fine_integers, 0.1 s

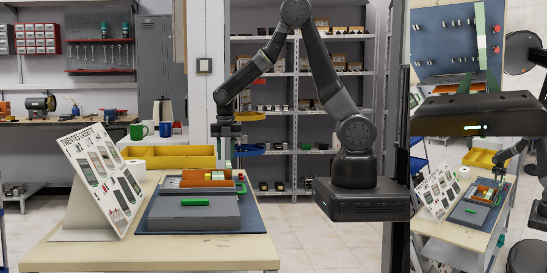R 479 -154 123, 0 0 -100, -100 1 0, 34. Base. Camera 550 1384 413, 0 -99 -14, -100 0 -1
47876,-15398,12310,-22096,22258,-21,3444,0,0,0

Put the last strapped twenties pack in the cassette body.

47104,-19956,12143,-22128,22300,-92,3444,1,1,0
